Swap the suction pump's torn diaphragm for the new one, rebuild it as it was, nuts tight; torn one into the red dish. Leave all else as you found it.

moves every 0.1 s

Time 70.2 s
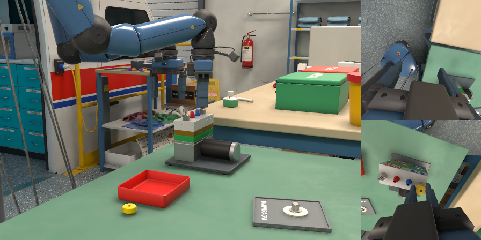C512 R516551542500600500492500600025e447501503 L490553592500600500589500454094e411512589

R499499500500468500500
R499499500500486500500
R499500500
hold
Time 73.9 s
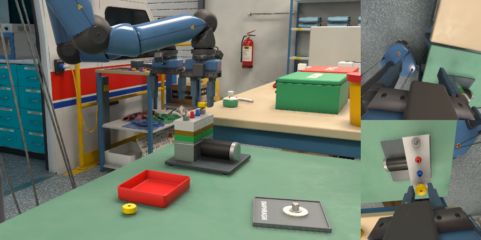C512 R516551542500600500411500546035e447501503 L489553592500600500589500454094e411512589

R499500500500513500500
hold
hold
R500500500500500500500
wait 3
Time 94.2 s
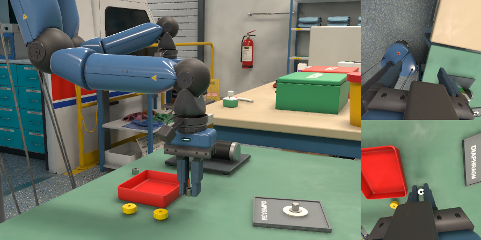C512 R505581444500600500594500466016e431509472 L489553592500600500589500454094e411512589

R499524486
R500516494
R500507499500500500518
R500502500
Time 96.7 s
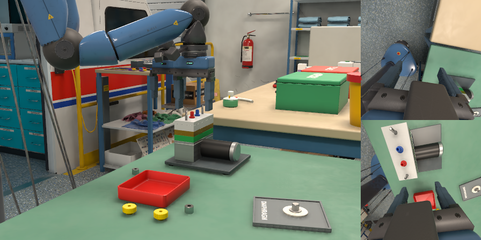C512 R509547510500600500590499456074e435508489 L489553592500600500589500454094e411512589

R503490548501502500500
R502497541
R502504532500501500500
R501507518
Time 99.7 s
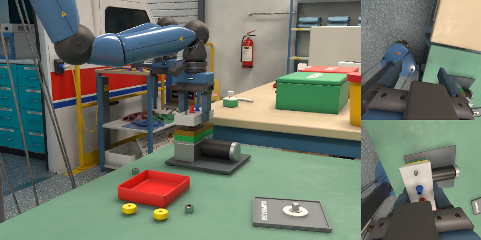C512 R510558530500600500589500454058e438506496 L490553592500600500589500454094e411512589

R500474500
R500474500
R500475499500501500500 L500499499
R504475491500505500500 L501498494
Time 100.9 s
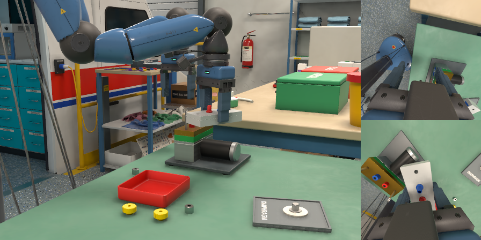C512 R522554499500600501553501415058e444505487 L499548564500600500589500454080e422510583

R515529463499518500500 L512493463
R514533464500517499500 L512494463
R513536466500516499500 L512494464
R512539470500515500500 L512495464
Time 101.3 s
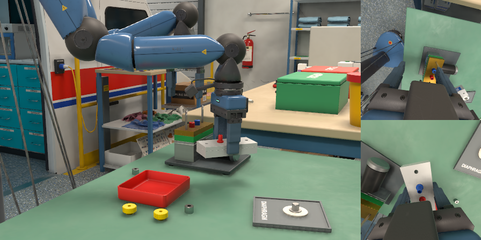C512 R529570484500600501530501404058e448503482 L504545548500600500589500454080e431506576

R510541476500512500500 L511496464
R506539484499508499500 L511497465
R503533492499504499500 L511499467
R501520498 L508502476
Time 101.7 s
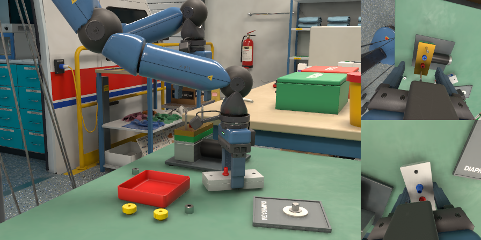C512 R531587477500600500519500402058e456499479 L509545532500600500589500454080e438501569

R501509500500500500522 L504505486
R500504501500500500500 L501505494
L501504498
hold
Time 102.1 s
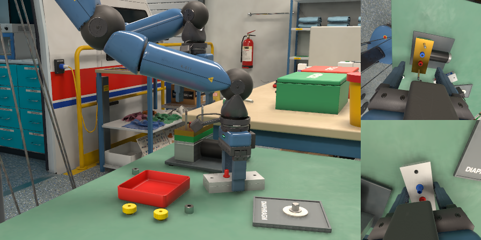C512 R531587477500600500519500402072e458497479 L510547530500600500589500454080e440500567

L501501500
R499500500
hold
hold
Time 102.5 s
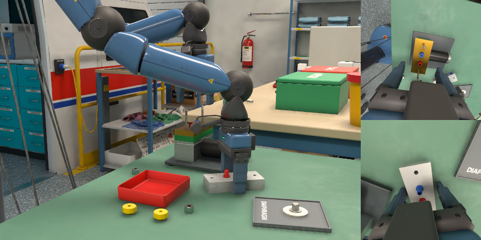C512 R531588477500600500519500402080e458497479 L510547530500600500589500454080e440500567

hold
hold
hold
L500511500
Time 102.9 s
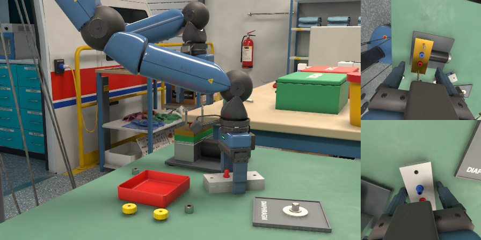C512 R531588477500600500519500402080e458497479 L510547530500600500589500454080e440500567

L500522501500499500500
L500531501
L500536500500500500500
L500535500
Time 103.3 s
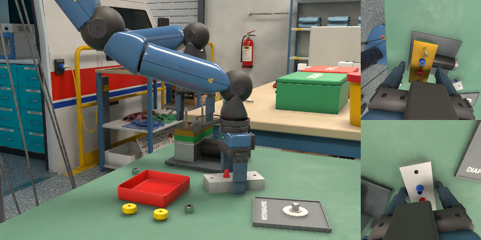C512 R531588477500600500519500402080e458497479 L510562530500600500589501454080e439501567

L500529500
L500519500
L500509500
hold
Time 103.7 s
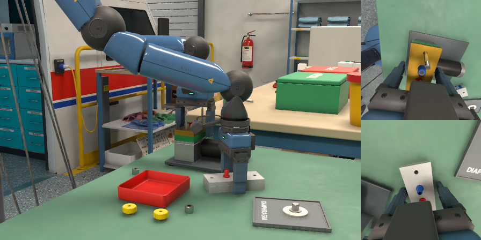C512 R531588477500600500519500402080e458497479 L510569530500600500589500454080e440500567

L499500500
L499500500500500500467
hold
hold
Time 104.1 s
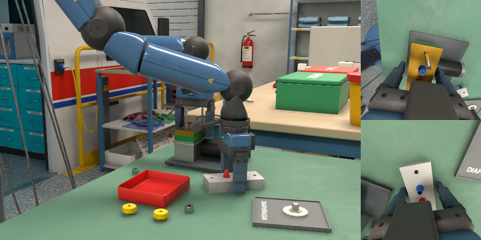C512 R531588477500600500519500402080e458497479 L510570530500600500589500454079e440500567

hold
hold
hold
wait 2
L500490500
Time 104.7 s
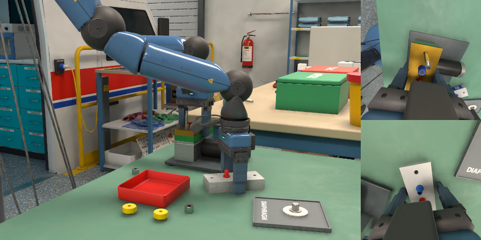C512 R531588477500600500519500402080e458497479 L510569530500600500589500454058e440500567

L500480500
L500471500
R499497501 L500468499
R498490500 L500465499
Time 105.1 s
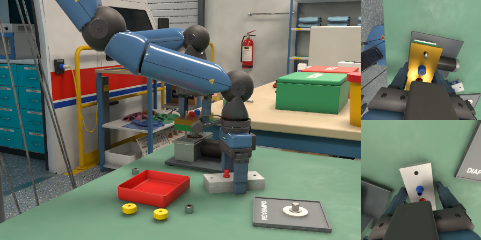C512 R532588477500600500519500402080e458497479 L510560530500600500589501454058e439501567

R498481501 L500465499
R498471504 L500468499
R496464509500501500500 L502471501
R492463517500502500500 L511476509
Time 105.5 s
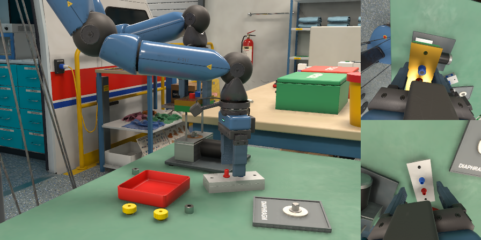C512 R531576479500600500518500402080e452501480 L511548530500600500589500454058e440500567

R489466525500502500500 L520484518
R487470530500502500500 L529491525
R486473533500503501460 L535496529
R486475535500503501460 L537498531
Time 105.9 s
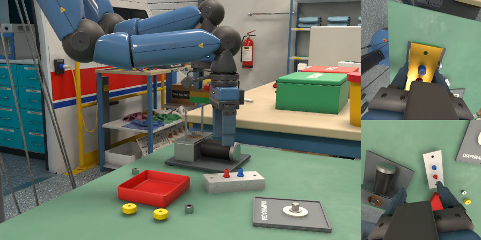C512 R526562491500600500515500401080e446504484 L523545541499600500589501454058e449495569

R486477536500503500460 L537500531
R485478536500503500460 L537500531
R484479536501503500470 L536500530
R484481536501503500500 L535501530
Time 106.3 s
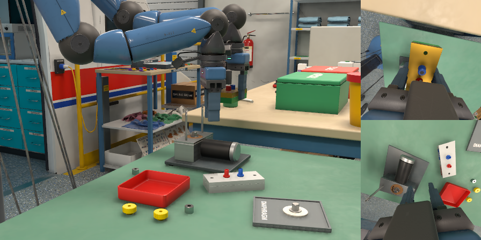C512 R519552508501600500510500401036e442506489 L539547554499600500589501454058e462486573

R484483536 L533501528
R484485537500502501500 L521498518
R484487537500503501500
R486493531500503500500
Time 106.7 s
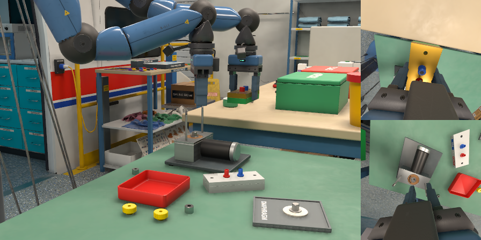C512 R513546524500600500506500400030e441505495 L549549563499600500589501454058e471475576

R489499522 L498495498
R493502511501501500500
R498503503
hold
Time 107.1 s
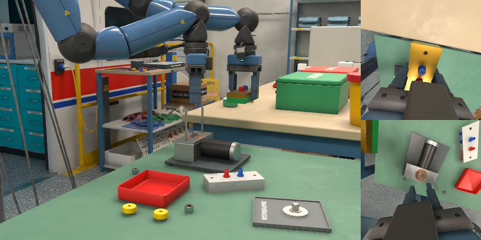C512 R510547530500600500504500400030e440505497 L549549562500600500589500454058e471475576

R499501499
hold
hold
hold
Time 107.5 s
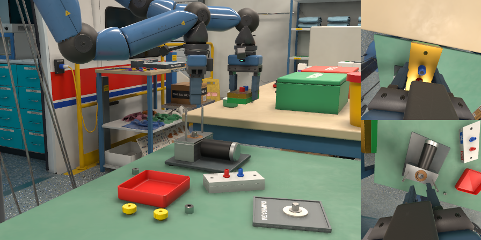C512 R510547530500600500504500400030e440506497 L549549562500600500589500454058e471475576

hold
L499495499
R498498499 L498495499
R497498499
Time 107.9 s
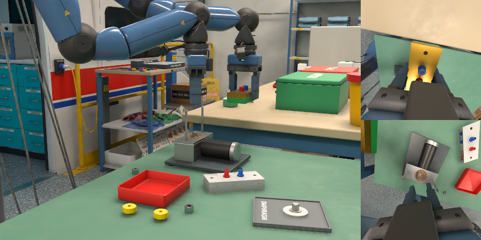C512 R510547530500600500504500400030e439506496 L549549562500600500589500454058e471476576

L499495500
hold
hold
R500510501
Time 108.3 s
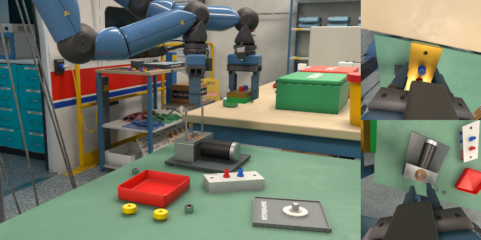C512 R510547530500600500504500400030e439506496 L549548562500600500589500454058e471476576

R500522501
R499531500
R499536500500500499500
R499535500
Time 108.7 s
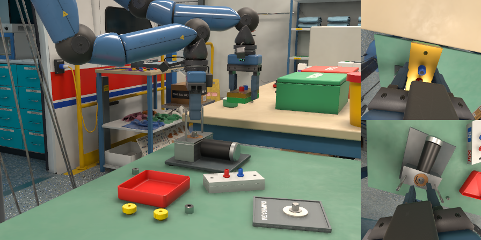C512 R510560530500600500504500400030e438506496 L549548562500600500589500454058e471476576

R499530500
R499519500
R499509500
hold
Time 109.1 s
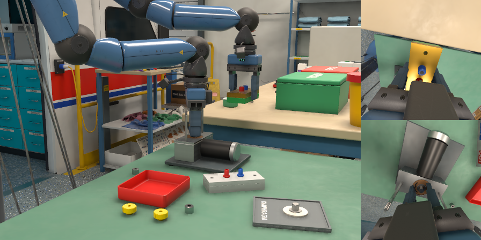C512 R510570530500600500504500400030e438506496 L549548562500600500589500454058e471476576

hold
R498499500500500500470
hold
hold
hold
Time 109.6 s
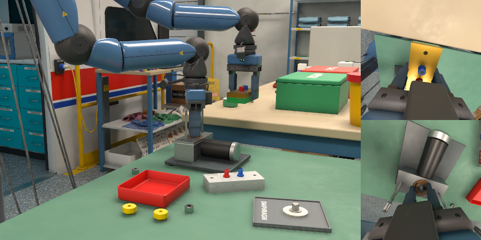C512 R510570530500600500504500400030e438506496 L549548562500600500589500454058e471476576

hold
hold
hold
hold
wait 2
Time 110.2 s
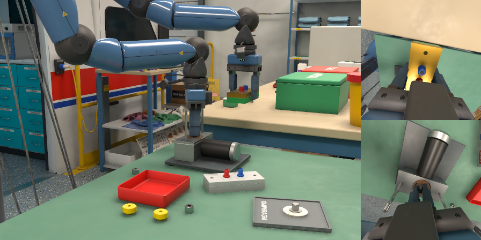C512 R510570530500600500504500400012e438506496 L549548562500600500589500454058e471476576

R499492499
R499484499
R499478500
R498475500
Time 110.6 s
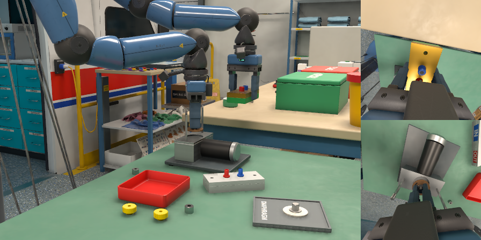C512 R510563530500600500504500400012e438506496 L549548562500600500589500454058e471476576

R498474500
R498473499
R498468497
R496464493
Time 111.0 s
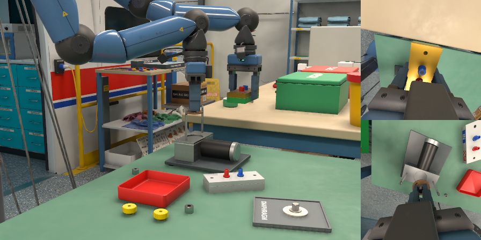C512 R510550529500600500504500400012e438506496 L549548562500600500589500454058e471476576

R491468480501500498500
R486476466501500496500
R482491457
R480504454
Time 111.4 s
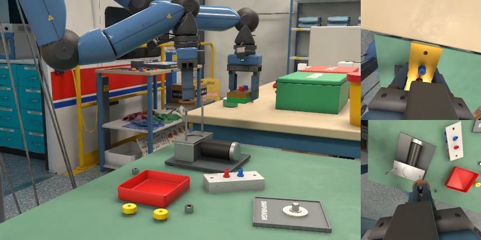C512 R504542514504600501504501400012e431509490 L549548562500600500589500454058e471476576

R480514453499500502500
R481519455498500504500
R481522457
R482524458
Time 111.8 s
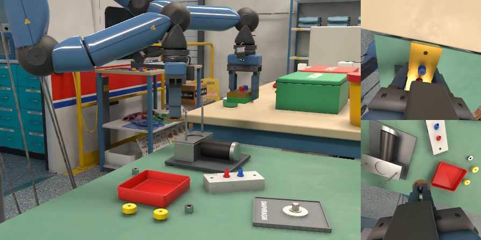C512 R496551494500600500504500400012e421512483 L549548562500600500589500454058e471476576

R482526459
R482528459
R483530460
R484531463500501500500
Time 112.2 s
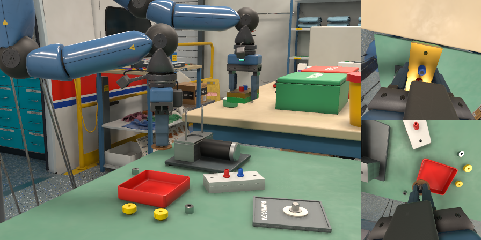C512 R489565477500600501504501400012e410513481 L548548562500600500589500454058e471476576

R487530470
R490526477
R494517487
R497508496
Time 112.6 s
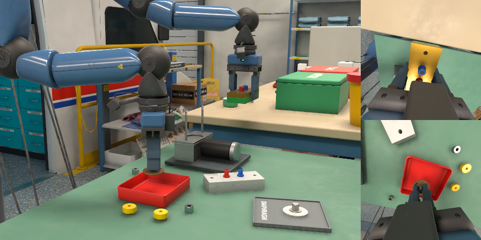C512 R486575468500600500504500400012e407513481 L549548562500600500589500454058e471476576

R499502499
R499500500
hold
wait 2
R501504495
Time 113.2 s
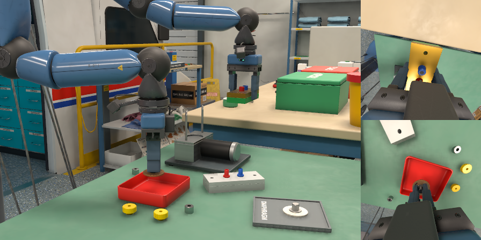C512 R486575468500600500503500400012e407513481 L549548562500600500589500454058e471476576

R503511491500500499500
R502518493
R500523497
R499517499
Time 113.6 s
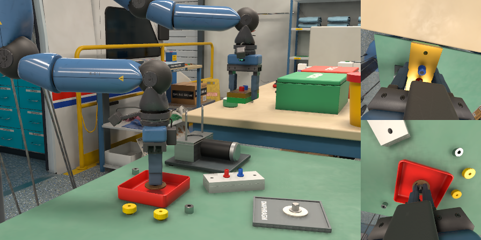C512 R487583465500600500504500400012e409513480 L549548562500600500589500454058e471476576

R499508500500500500518
R499502500
hold
hold
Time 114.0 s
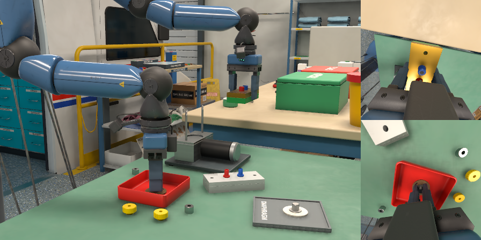C512 R487585465500600500504500400018e409513480 L549548562500600500589500454058e471476576

hold
hold
hold
hold
R503491499500500498500
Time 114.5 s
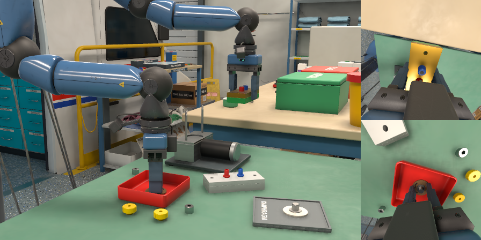C512 R487585465500600500504500400030e409513480 L549548562500600500589500454058e471476576

R509482497500501497500
R523480491500503494500
R538482486500505490500
R546486484500505488500
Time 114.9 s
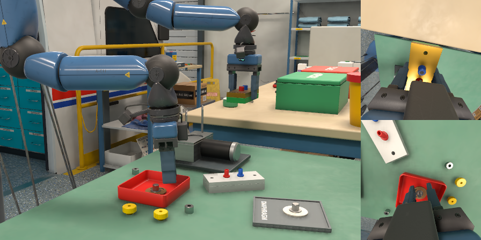C512 R497578462510600500499500400030e414513479 L548548562500600500589500454058e471476576

R547490483499505488500
R548492482499506487500
R548492482499506487500
R548493482499506487500
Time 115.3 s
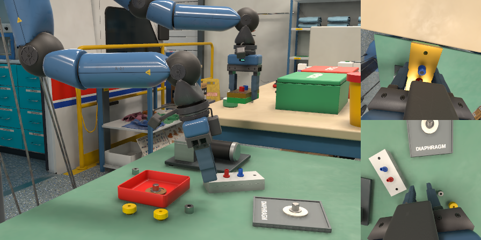C512 R519574454528596497491500400030e425511476 L549548562500600500589500454058e471476576

R548495482498506487500
R547497482498506487500
R547498482498506487500
R548499482497506487500
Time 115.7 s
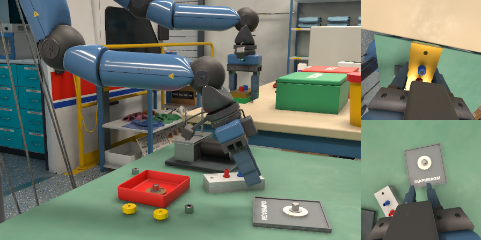C512 R541573446545589492481500402030e438507472 L549548562500600500589500454058e471476576

R546501482497505487500
R538504485498504489500
R528506489498504492500
R515506494498502495500
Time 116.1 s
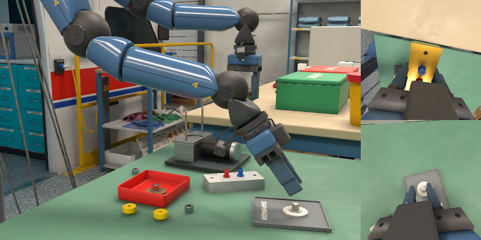C512 R559575439558580485474500403030e452500468 L549548562500600500589500454058e471476576

R504505499
hold
hold
hold
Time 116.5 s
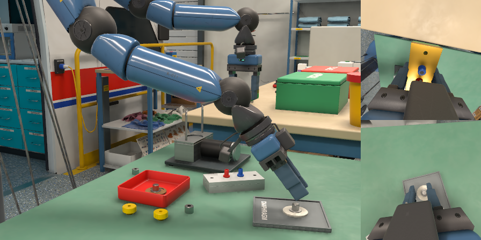C512 R560577439559579484474500403030e454498468 L549548562500600500589500454058e471476576

R498500500
hold
R497504497501501500500
R496508495
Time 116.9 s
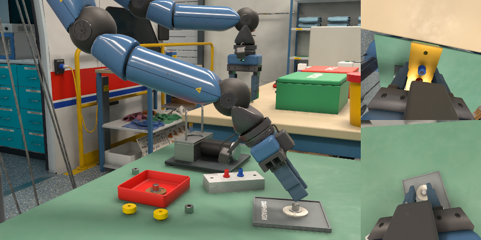C512 R560578439559579484474500404030e455498467 L549548562500600500589500454058e471476576

R497510496500500500500
R498510499
R499507500
R499503500
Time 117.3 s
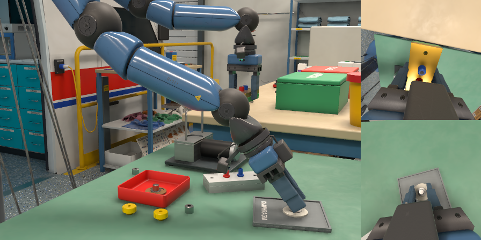C512 R559583438559580484474500404030e458496466 L549548562500600500589500454058e471476576

R499500500
hold
hold
R499499500500500500470
hold
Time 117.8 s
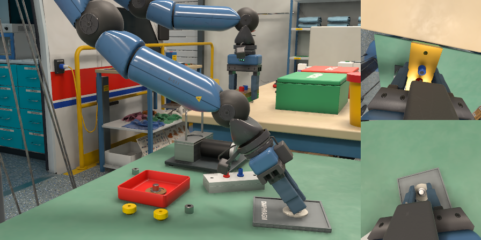C512 R559583438559580484474500404030e458495466 L549548562500600500589500454058e471476576

hold
R498499500
hold
hold
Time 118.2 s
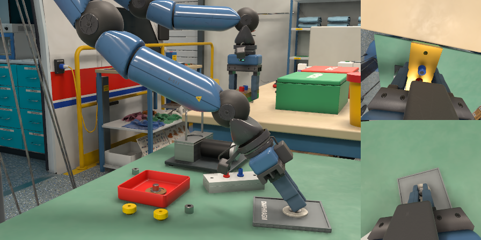C512 R559583438559580484474500404012e458496466 L549548562500600500589500454058e471476576

hold
hold
R497491504
R493483511
R487477523
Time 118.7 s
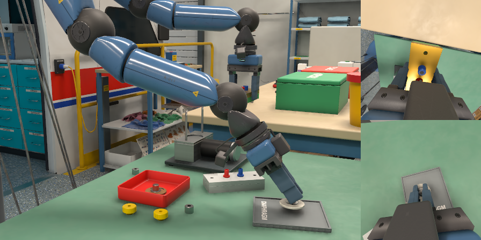C512 R557579441558580484474500404012e453499468 L549549562500600500589500454058e471476576

R481475534500501499500
R479476539
R479478541500501500500
R479480541500501500500
